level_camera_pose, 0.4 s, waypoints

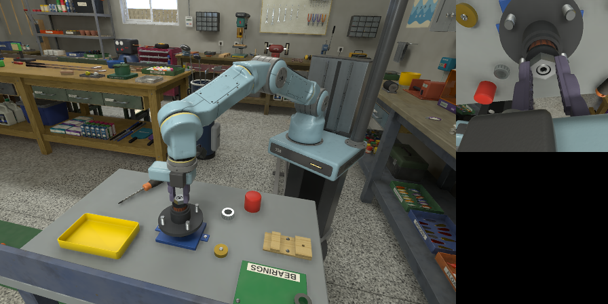R -97 380 480, -1 100 -1, -99 -1 16, 24. Camera 505, 1 46 89, 100 -3 0
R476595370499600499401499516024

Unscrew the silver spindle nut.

R475595372499600499424499435000
